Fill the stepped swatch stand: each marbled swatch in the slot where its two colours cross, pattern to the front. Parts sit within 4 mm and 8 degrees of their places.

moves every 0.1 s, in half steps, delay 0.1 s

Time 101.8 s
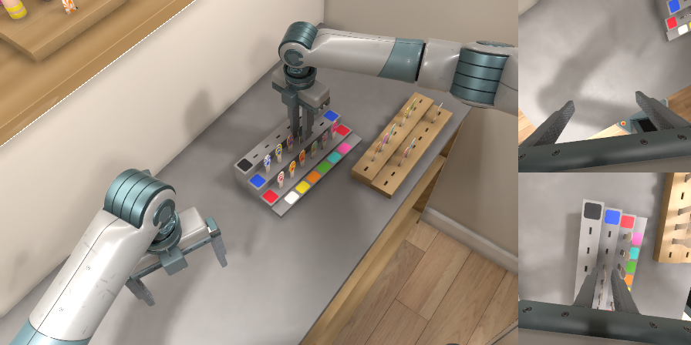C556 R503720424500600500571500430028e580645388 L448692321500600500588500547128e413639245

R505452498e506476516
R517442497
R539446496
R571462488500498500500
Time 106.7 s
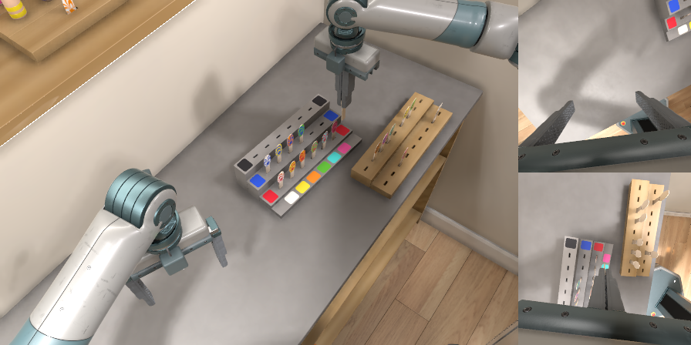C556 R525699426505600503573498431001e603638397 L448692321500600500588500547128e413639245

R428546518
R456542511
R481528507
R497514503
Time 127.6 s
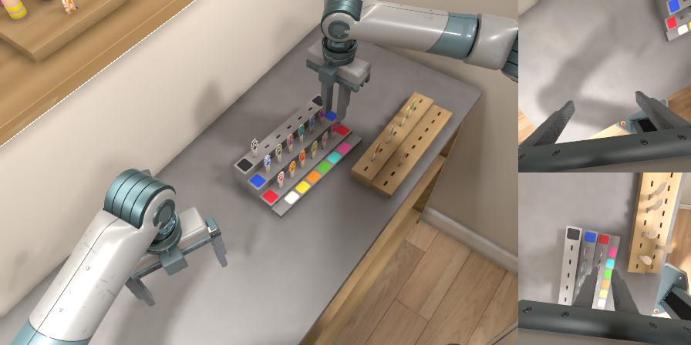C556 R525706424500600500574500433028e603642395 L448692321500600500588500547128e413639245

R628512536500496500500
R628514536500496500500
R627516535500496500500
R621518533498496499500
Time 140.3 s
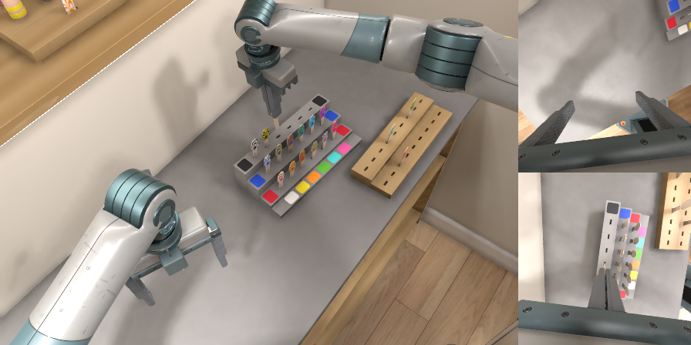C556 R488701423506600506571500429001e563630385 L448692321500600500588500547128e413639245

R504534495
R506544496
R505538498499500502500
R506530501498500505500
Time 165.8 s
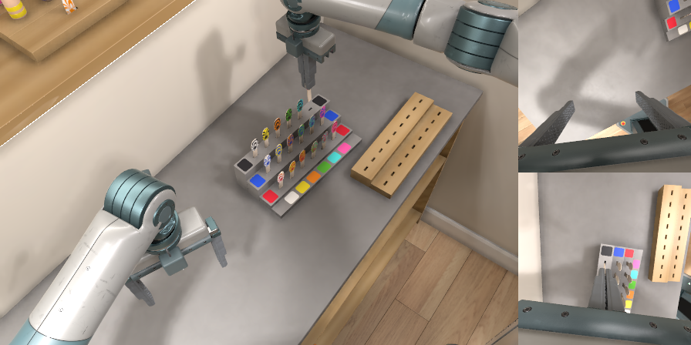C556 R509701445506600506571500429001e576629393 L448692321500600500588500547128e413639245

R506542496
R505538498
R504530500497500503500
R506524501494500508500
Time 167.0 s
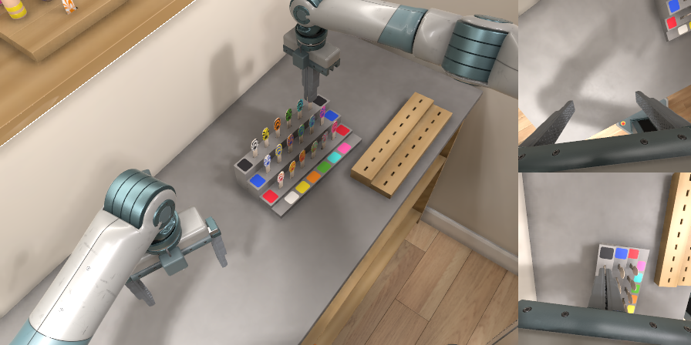C556 R510713445500600500571500429001e576634391 L448692321500600500588500547128e413639245

hold
hold
hold
R503484497
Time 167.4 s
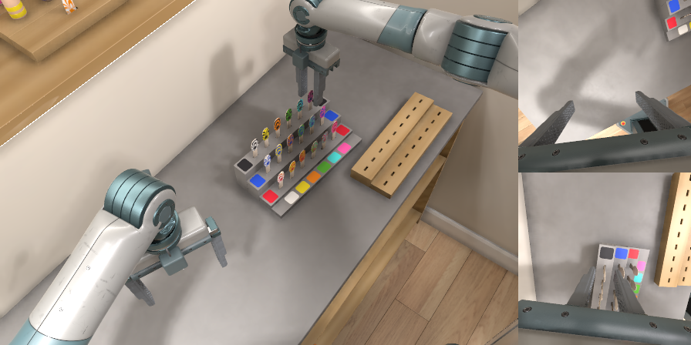C556 R510713445500600500571500429039e576634391 L448692321500600500588500547128e413639245

R503460497
R505438494499500502500
R508428482
R513436462501500503500e556494521
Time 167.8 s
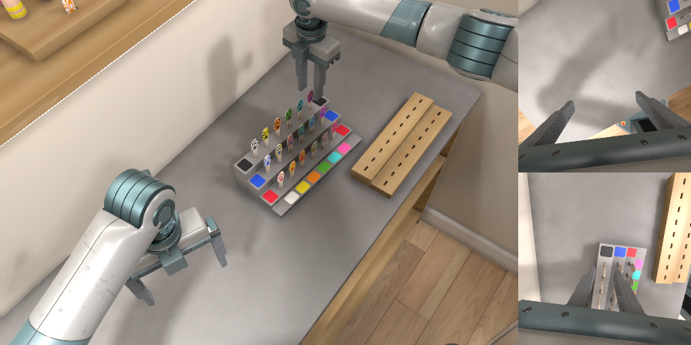C556 R511706445500600500571500429039e578632392 L448692321500600500588500547128e413639245

R519452438505500504500e578512522
R527470420506500507500
R536482402507500510500
R542488392508500510500
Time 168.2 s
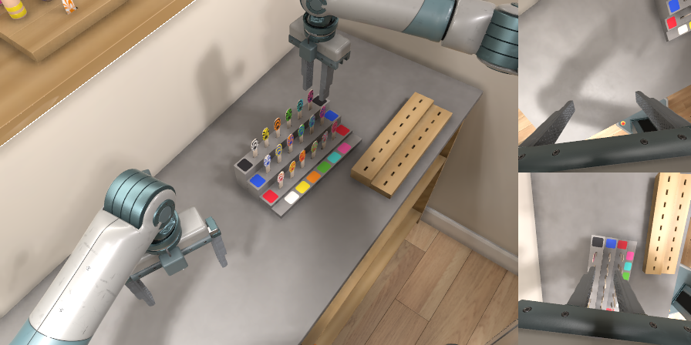C556 R513698434497600504571505429039e591634396 L448692321500600500588500547128e413639245

R546494389510500511500
R549500393510500511500
R547502411508500510500
R540502435507500510500
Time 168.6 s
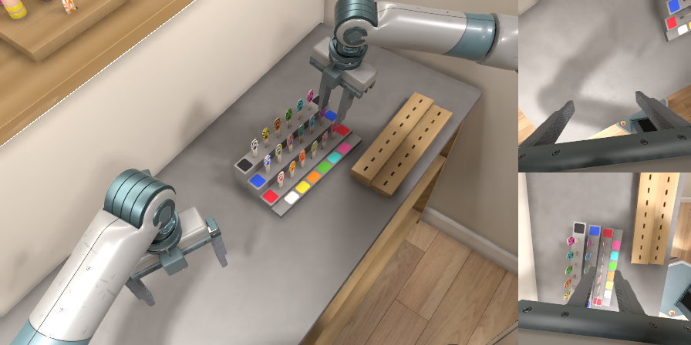C556 R521697416490599511570515430039e609642396 L448692321500600500588500547128e413639245

R528500462503500508500
hold
hold
hold
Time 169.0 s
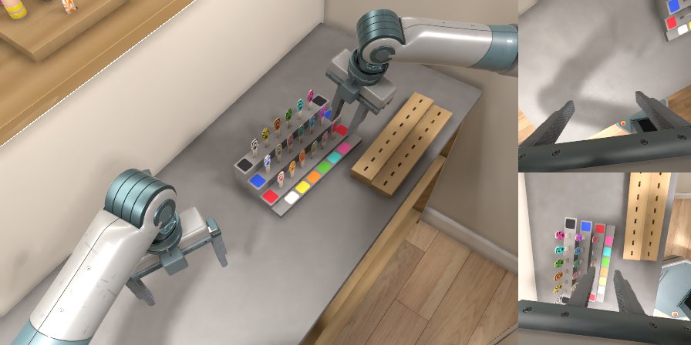C556 R525697409486598514569520431039e619646395 L448692321500600500588500547128e413639245

hold
R503498497
hold
hold
hold
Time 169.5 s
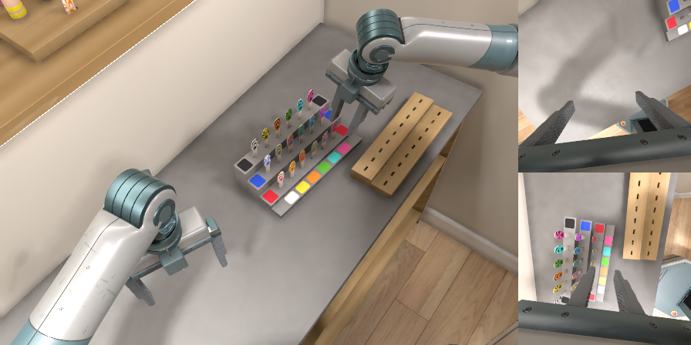C556 R525698409486598513569519431039e619646394 L448692321500600500588500547128e413639245

hold
hold
hold
hold
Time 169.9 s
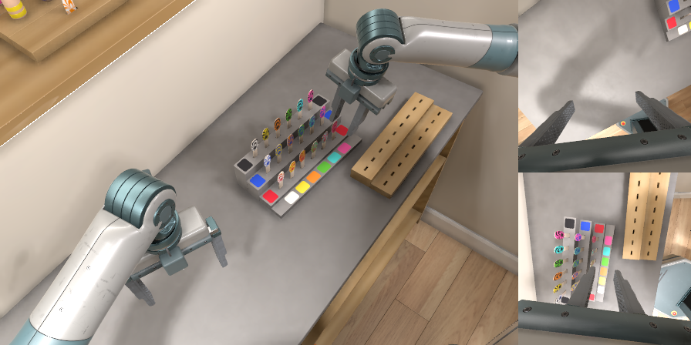C556 R525698409486598513569519431039e619646394 L448692321500600500588500547128e413639245

hold
hold
hold
hold
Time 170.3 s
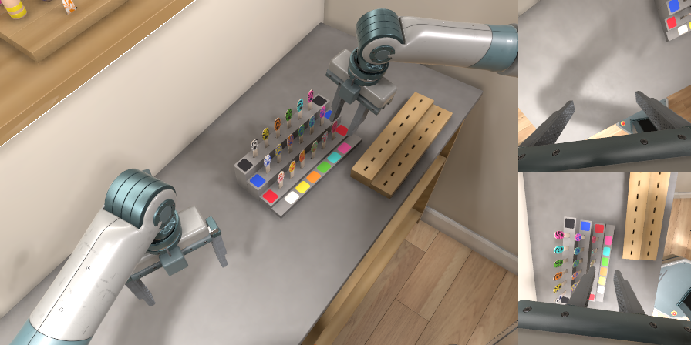C556 R525698409486598513569519431039e619646394 L448692321500600500588500547128e413639245

done
